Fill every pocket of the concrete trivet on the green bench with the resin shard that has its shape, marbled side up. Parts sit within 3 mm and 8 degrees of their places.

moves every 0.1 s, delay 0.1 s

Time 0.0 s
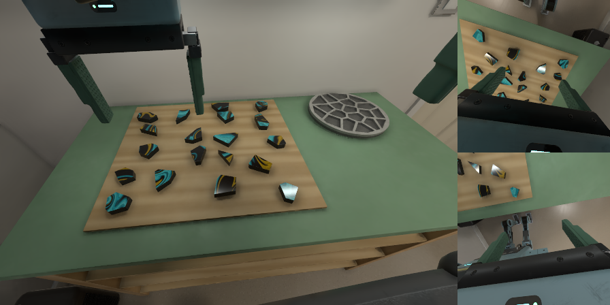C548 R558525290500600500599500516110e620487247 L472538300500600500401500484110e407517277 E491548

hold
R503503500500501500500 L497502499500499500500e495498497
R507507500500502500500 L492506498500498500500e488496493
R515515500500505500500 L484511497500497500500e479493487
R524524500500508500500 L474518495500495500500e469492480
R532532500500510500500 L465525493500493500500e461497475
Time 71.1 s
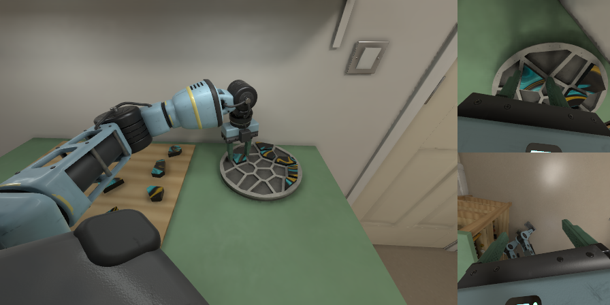C538 R614576188500600500535500406110e587519115 L505601372499600500592501540052e436556340 E540538

L499488500
L496483500500498500500
L490481501500495500503
L478483502500489500500
L464487503500482500495e467491497
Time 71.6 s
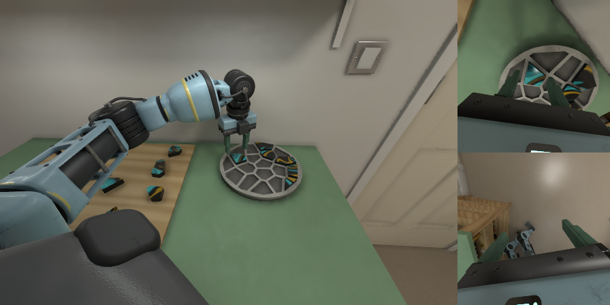C538 R614576188500600500535500406110e586519116 L500593372499600500588500548055e432553340 E540538

L452492504500476500500e458495494
L443496504500472500500e452498490
L439498504500470500500
L438499505500469500500
L439500505499469500500
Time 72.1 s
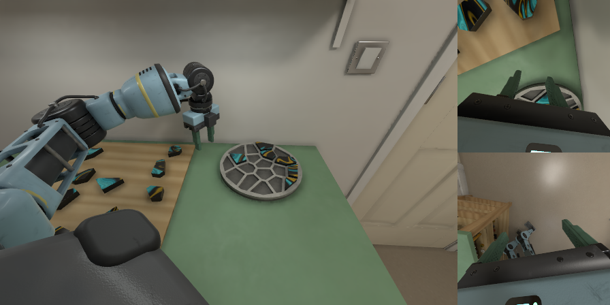C538 R614576188500600500535500406110e587519115 L469590374500600501551499586050e406551333 E540538

L440501504499470501500
L440500505500470501500
L439500505500470500500
L439500505500470500500
L440500505500470500500
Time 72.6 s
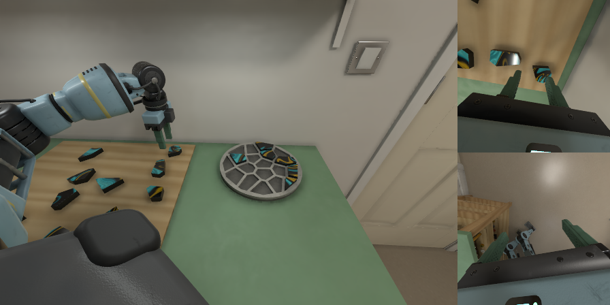C538 R614576188500600500535500406110e587519115 L435590377500600501494499600050e385548320 E540538

L440500505500469500500
L440500505500469500500
L439500505500470501500
L439500505500470501500e485497483
L440500505500470500500e489499486
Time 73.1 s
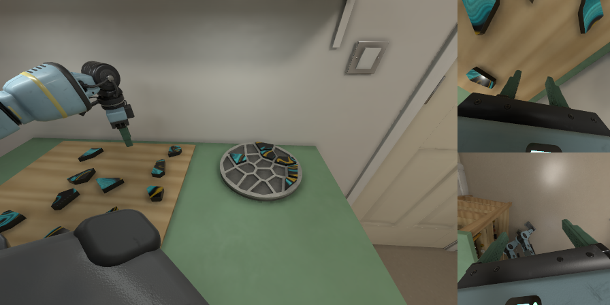C538 R614576188500600500535500406110e587519115 L401590379499600500439499579050e374544308 E540538

L440500505500470500500e492499490
L446502504500473501500
L454505504500477501500
L465510503500483500500
L476514502501488500500
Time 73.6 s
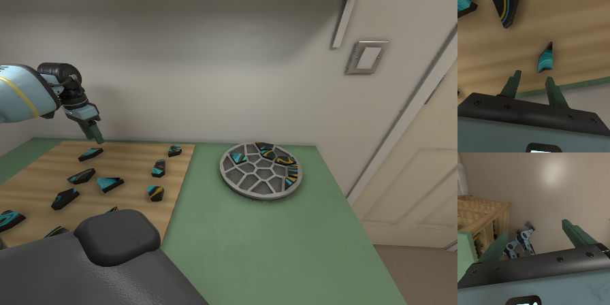C538 R614576188500600500535500406110e587519115 L373593380500600499409500543050e371544304 E540538

L486514501501493501500
L494512500500497501500
L499508500
L500504501
hold
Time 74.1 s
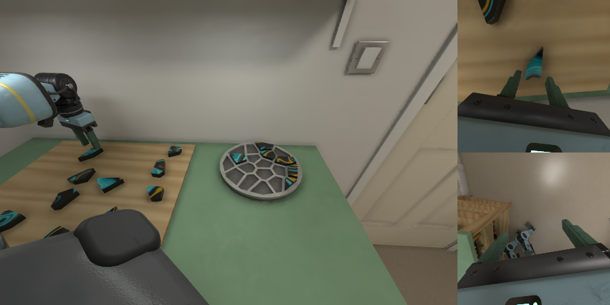C538 R614576188500600500535500406110e586519115 L369598381499600500407499536050e371544304 E540538

hold
hold
L501504500
L500507500
L500508500
L500508500
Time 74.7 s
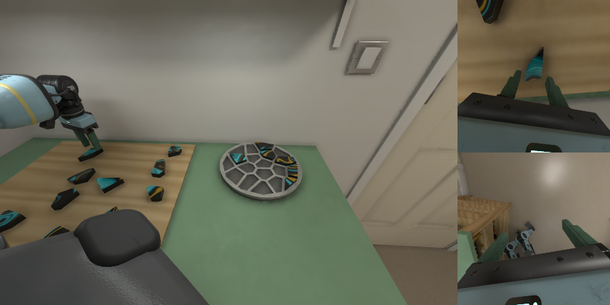C538 R614576188500600500535500406110e587519115 L369600381499600500407499536050e371544304 E540538

L500506499
hold
L500500500
L500500500500500500475
hold
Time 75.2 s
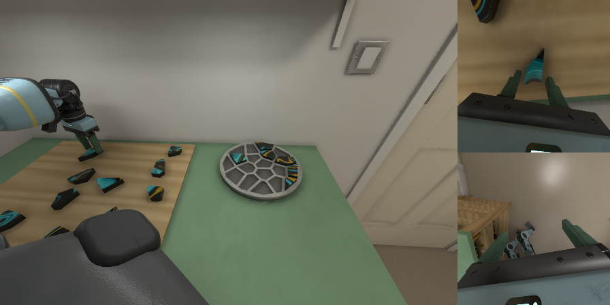C538 R614576188500600500535500406110e587519115 L370602380499600500407499536049e371544304 E540538

hold
hold
hold
hold
L500494501
L501487500500501500500
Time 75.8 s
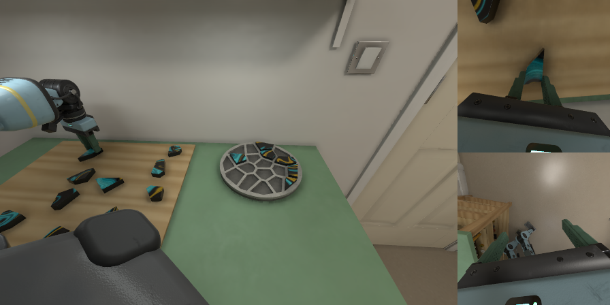C538 R614576188500600500535500406110e587519115 L369601381499600500407499536033e371544304 E540538

L505482499500503500500
L510480498500506500500
L523482496500513500500
L537486493500521500500e499501500
L550491491499529500500e501503502
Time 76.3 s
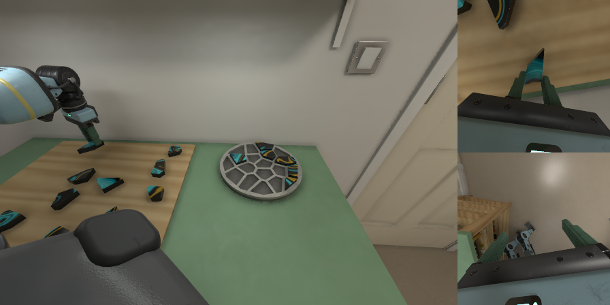C538 R614576187500600500535500406110e587519115 L380591379499600501416499555033e370543303 E540538

L559495489499535499500e503503505
L563498489500537499500
L564499489500537500500
L564500489499536500500
L564500489499537499500
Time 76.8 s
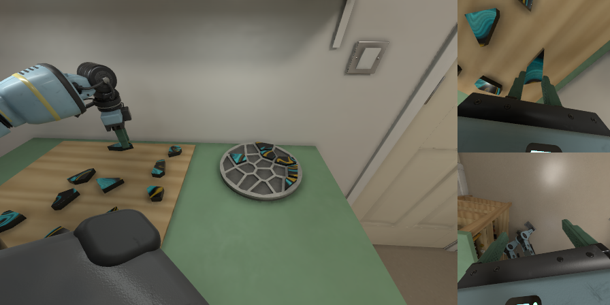C538 R614576188500600500535500406110e587519116 L414590374499600501471499596033e375545309 E540538

L563500489500537499500
L563500488500536500500
L563500489500537500500
L563500489500537500500
L563500489500536499500e536505527
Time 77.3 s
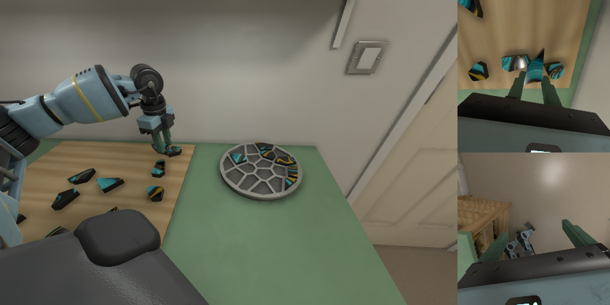C538 R614576188500600500535500406110e587519115 L450590368499600501541500591033e389549323 E540538

L563500489500536499500
L563499489500537500500
L561500489500536500500
L556501491500532500500
L549504492500528500500
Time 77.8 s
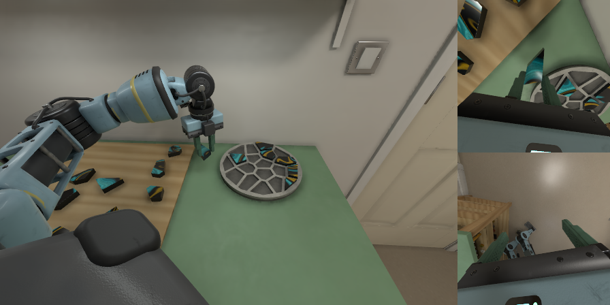C538 R614576188500600500535500406110e587519115 L484591362499600500590500544033e414552336 E540538

L536508493500521499500
L525510495500515499500
L514511498500509500500e510501502
L507510499
L502506500
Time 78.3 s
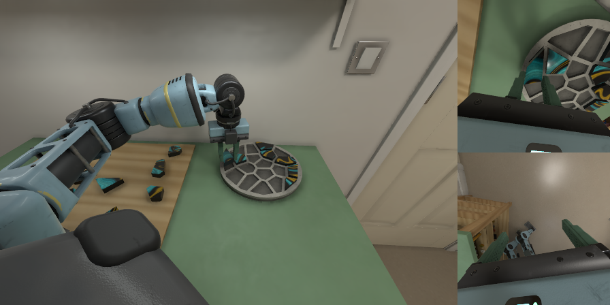C538 R614576188500600500535500406110e587519115 L497596360499600500598500520033e424553339 E540538

L500503500500500499500
hold
hold
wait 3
L500503500
L500506500
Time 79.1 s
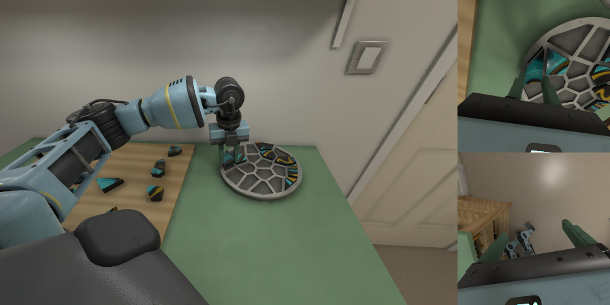C538 R614576188500600500535500406110e587519115 L497596360500600500598500520033e424554338 E540538

L500507500
L500506501
L500505500
L500504500
hold
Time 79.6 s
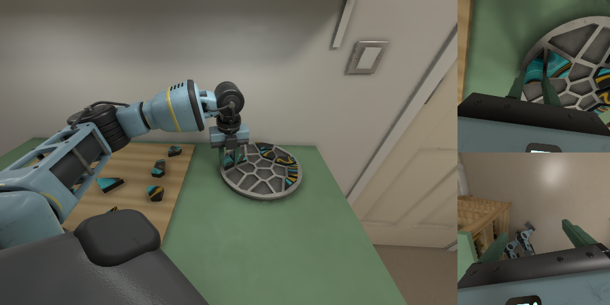C538 R614576188500600500535500406110e587519115 L497600360500600500598500520033e424555338 E540538

hold
hold
L500500500500500500514
L500500500500500500507
hold
hold
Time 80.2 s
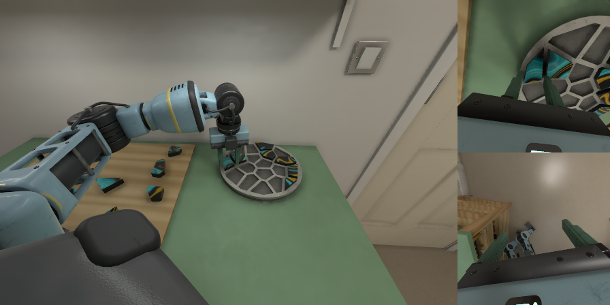C538 R614576188500600500535500406110e587519115 L497600361500600500598500520040e424555338 E540538

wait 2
L500497500
L500494499
L500491498
L499488494
L497485484
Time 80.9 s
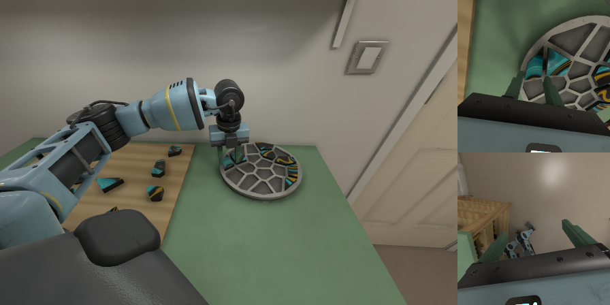C538 R614576188500600500535500406110e587519115 L497596359500600500598500520040e424554338 E540538

L496484473
L494484463
L493485458500500501500
L494487458
L494490461
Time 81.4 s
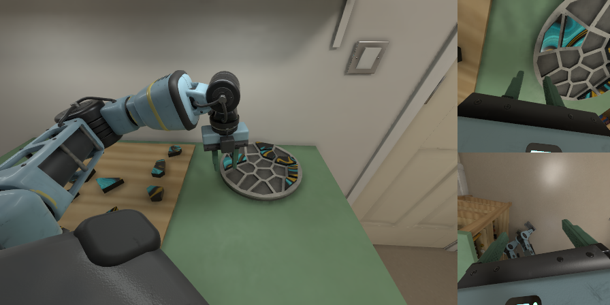C538 R614576188500600500535500406110e587519115 L494588340500600501598500520040e420552338 E540538

L495494470
L497498479
L499500489
hold
L500500500
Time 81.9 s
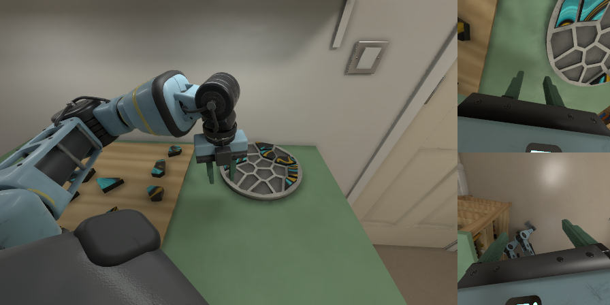C538 R614576188500600500535500406110e587519115 L493586330500600501598500520040e419551337 E540538

hold
B501499500
B504495507
B509487519
B514479531
B517475537
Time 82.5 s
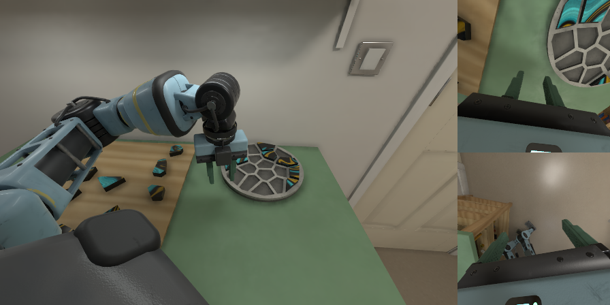C538 R614575187501600500535500406110e590519117 L493586330500600501598500520040e420551336 E540538

B518475537
B515480531
B509487520
hold
B500500501
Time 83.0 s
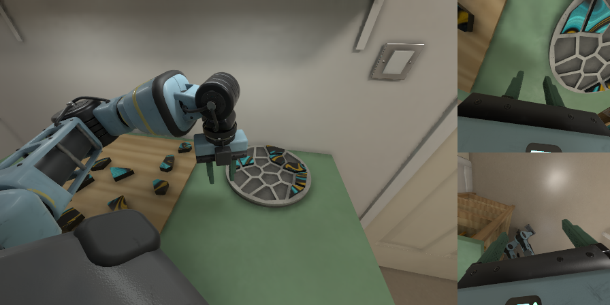C538 R614576188500600500535500406110e586519115 L492586330500600501598500520040e418551337 E540538

B500500501
L500500501 B501498502
B502497504
B503496505
B503496506
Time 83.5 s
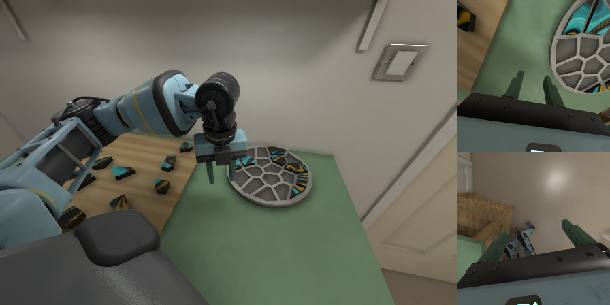C538 R614576188500600500535500406110e587519116 L493586330500600501598500520040e419551337 E540538

B503495507
B504494509
B504494509
B504494510
B505493510
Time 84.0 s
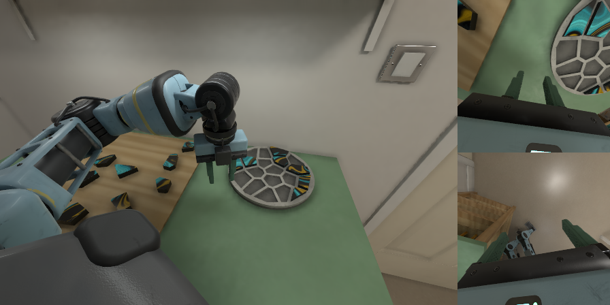C538 R614576188500600500535500406110e587519116 L493586330500600501598500520040e419551337 E540538

B505492511
B505492512
B506492512
B506492512
B506492513
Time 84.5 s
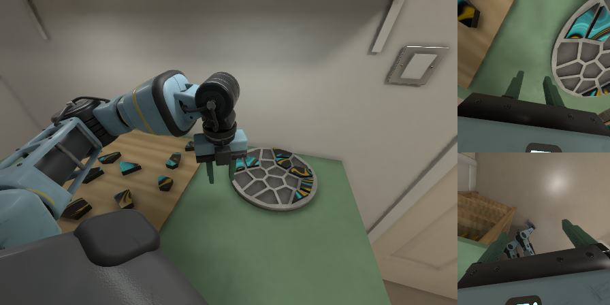C538 R614576188500600500535500406110e588519116 L493586330500600501598500520040e419551337 E540538

B506491513
B506491513
B506491513
B506491513
B506492512
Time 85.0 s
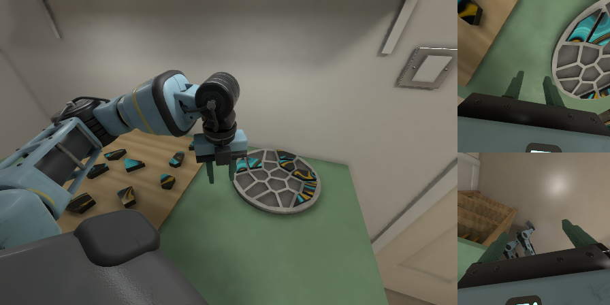C538 R614576188500600500535500406110e588519116 L493586330500600501598500520040e419551337 E540538

B505492512
B505492512
B505492511
B505493511
B505494510
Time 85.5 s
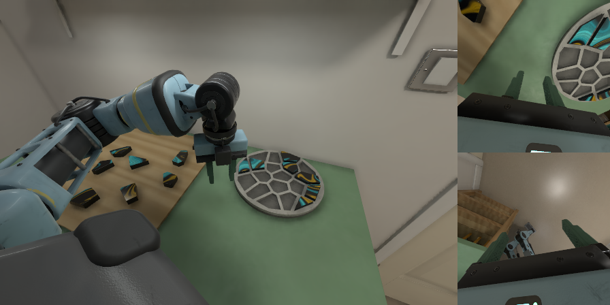C538 R614576188500600500535500406110e587519116 L493586330500600501598500520040e419551337 E540538

B504494509
B504494508
B503495508
B503496507
B503496505
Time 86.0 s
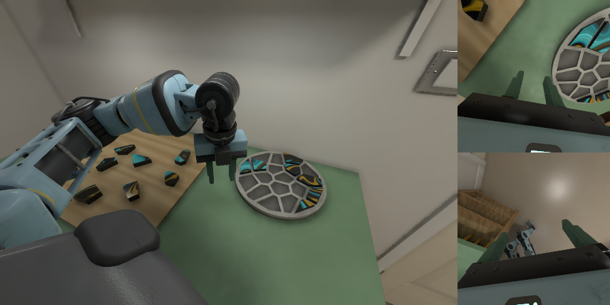C538 R614576188500600500535500406110e587519116 L493586330500600501598500520040e419551337 E540538

B502497504
B501498503
B501498502
hold
hold
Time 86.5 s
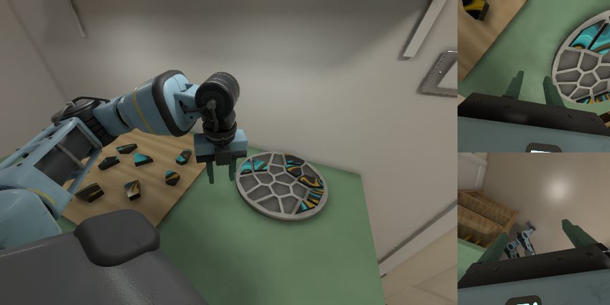C538 R614576188500600500535500406110e587519115 L493586330500600501598500520040e419551338 E540538

hold
hold
hold
hold
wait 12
L499500500500500500526
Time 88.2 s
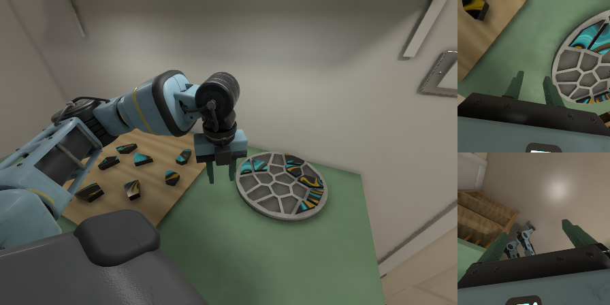C538 R614576188500600500535500406110e587519115 L493586330500600501598500520040e419551337 E540538

L492500502500501500500
L483501504
L471501507500502500500
L460501509500504500500
L449501511500505500500
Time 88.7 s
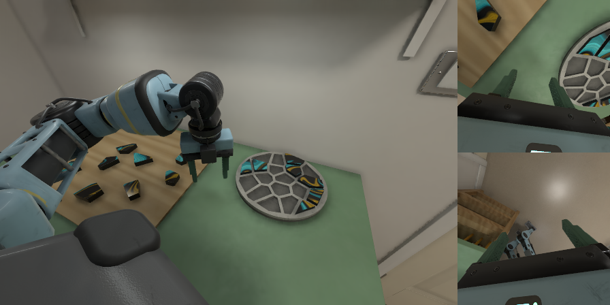C538 R614576188500600500535500406110e586519115 L480587333500600501599500516066e406551333 E540538

L442502513499505500500
L439502514499505500500
L439502515500505500500
L439502514500506500500
L438501514500506500500e461488454
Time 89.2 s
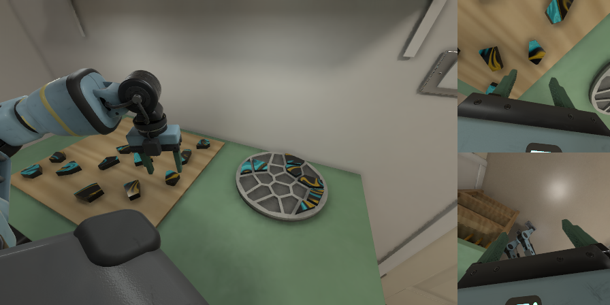C538 R614576188500600500535500406110e587519115 L446588340500600500600500506066e376544311 E540538

L438501515500505501500e468491456
L439502515500505501500e475493460
L440503514500506500500
L439502514501506500500
L438502515501505501500
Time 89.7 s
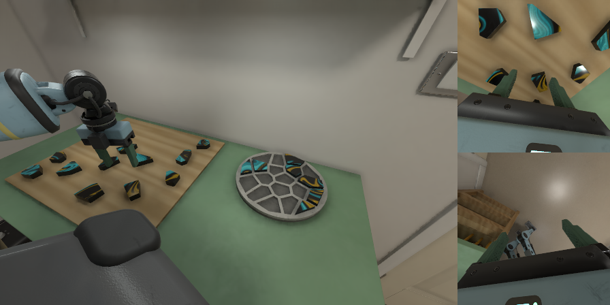C538 R614576188500600500535500406110e587519115 L412589347500600500600500495066e363540288 E540538

L439502515500505501500e492497478
L439502515500506500500e495501485
L440502514500506500500e496502488
L445503513500505501500e498500494
L453506512501504501500e500499500
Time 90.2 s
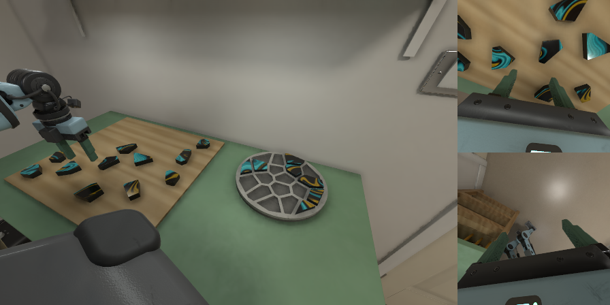C538 R614576188500600500535500406110e587519115 L378590354500600499599500485066e360539280 E540538

L465511510501503501500e500502501
L476514506500502501500
L487514504
L494513502500501500500
L498508501
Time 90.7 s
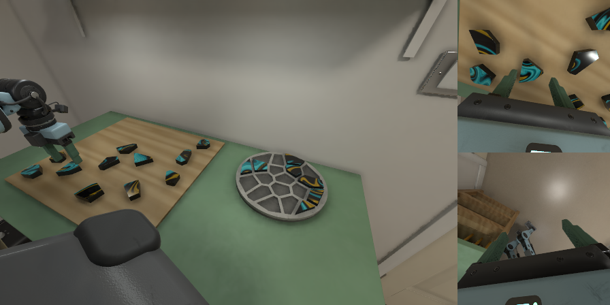C538 R614576188500600500535500406110e587519115 L366597357499600499598500482066e360540281 E540538

L500504500
hold
hold
hold
L501503501501500500500
L501507502
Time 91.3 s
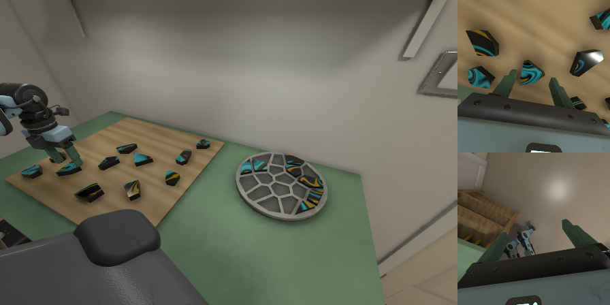C538 R614576188500600500535500406110e587519116 L366599357499600500598501482066e360540281 E540538

L500508502
L500508501
L500506500
hold
hold
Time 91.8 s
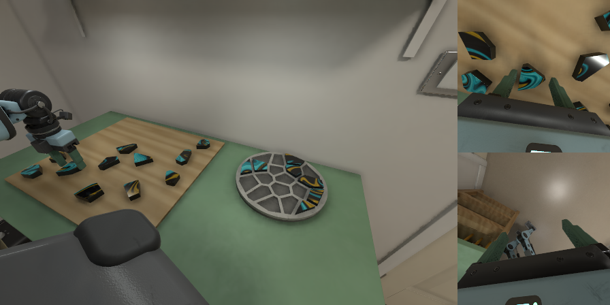C538 R614576188500600500535500406110e587519116 L366602358499600500598501482066e360541281 E540538

L500500500500500500475
hold
hold
hold
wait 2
L500494500
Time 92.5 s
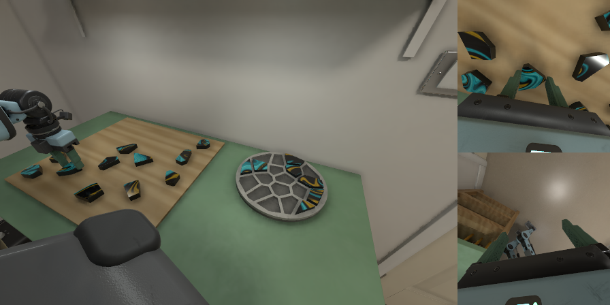C538 R614576188500600500535500406110e587519116 L366602358499600500598501482050e360541281 E540538

L501487500
L504482499500501500500e500499500
L510481498500502500500e500499499
L522483495500504500500e499500497
L535486491500506500500e499499497
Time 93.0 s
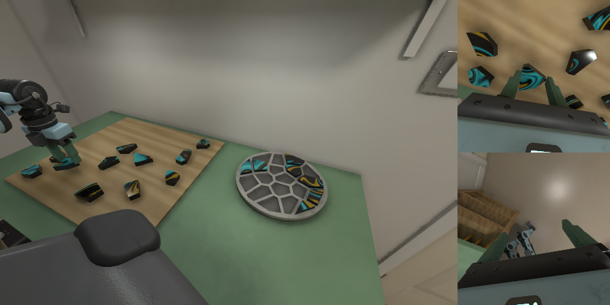C538 R614576187500600500535500406110e587519115 L369594357499600501598501479050e360540280 E540538

L548490488500508500500e501498502
L557495486499510500500e502500506
L561498486499510500500e504503513
L561499486499510499500e505503516
L561500486500510499500e508503521
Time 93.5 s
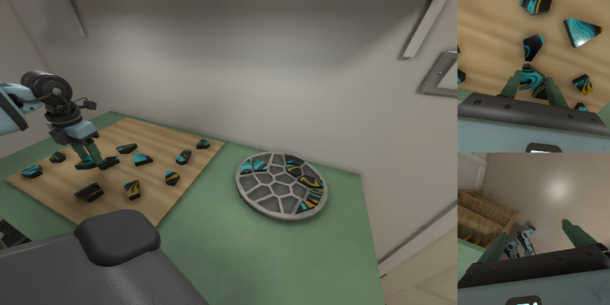C538 R614576188500600500535500406110e587519115 L398590351499600501593502463050e362540285 E540538

L560500485500510500500e510503525
L560500485499510500500e514507532
L561500486499510499500
L560501487500510499500
L560501485500511500500
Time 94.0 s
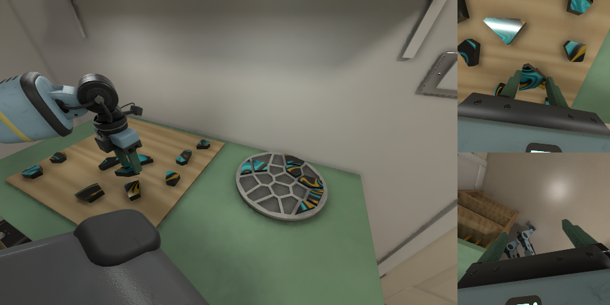C538 R614576188500600500535500406110e587519116 L432591343499600501584501446050e371544303 E540538

L560500485500511500500
L560499486500510499500
L560500486499510499500
L560500486499510500500
L560500486500510500500
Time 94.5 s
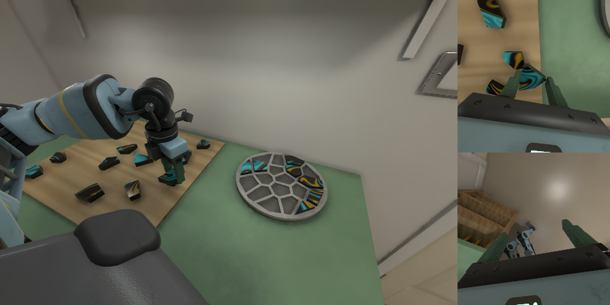C538 R614576188500600500535500406110e587519116 L466591336500600500572500430050e395550327 E540538

L561500486501510500500e559507530
L561500486500510499500
L560500486500510499500
L559500486500510500500
L559500486500510500500
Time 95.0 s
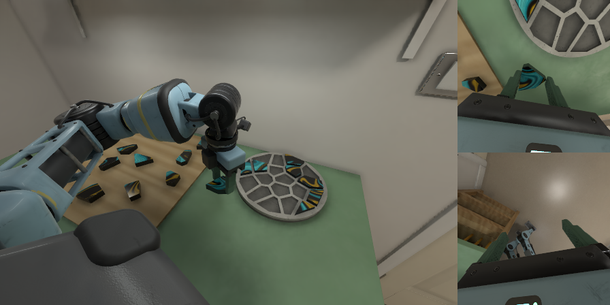C538 R614577188500600500535500406110e587519116 L500591328500600500557501418050e430554339 E540538

L554501487500510499500e553493503
L546503489501508499500e542487500
L534506493501506499500e531494498
L524510495500504499500e521501497
L513512497
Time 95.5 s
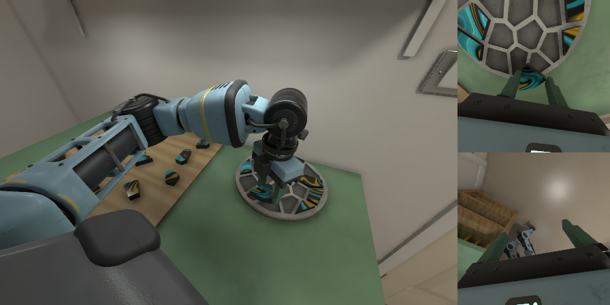C538 R614576187500600500535500406110e586519116 L525592323500600501544501410050e452551339 E540538

L506509499500501499500
L502506500
L500503500
hold
hold
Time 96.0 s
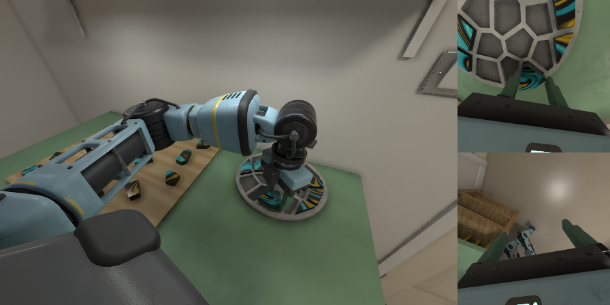C538 R614576188500600500535500406110e587519116 L528597322500600501542500409050e454553339 E540538

hold
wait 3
L500503501
L500506502500499500500
L500507501
L500506500
